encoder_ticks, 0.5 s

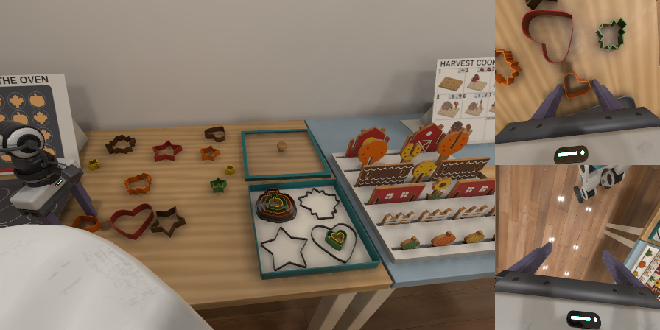R joints 155 78 -118 118 -61 115 -102, 300 -370 324, 0 0 -100, 56 83 0, 128. L joints 77 124 -103 107 -90 65 -74, 148 611 21, 0 0 -100, -83 -56 0, 75. Torso joints 400. Base. Head 40 40. Camera 135 55 528, 58 49 -64, 65 -76 0
3809,2933,708,3388,1355,3359,884,128,2919,3462,877,3268,1027,2784,1206,75,400,0,0,2048,2505,2504

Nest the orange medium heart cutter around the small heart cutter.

3809,2933,708,3388,1356,3359,884,128,2919,3461,877,3269,1026,2783,1208,58,400,0,0,2048,2505,2504
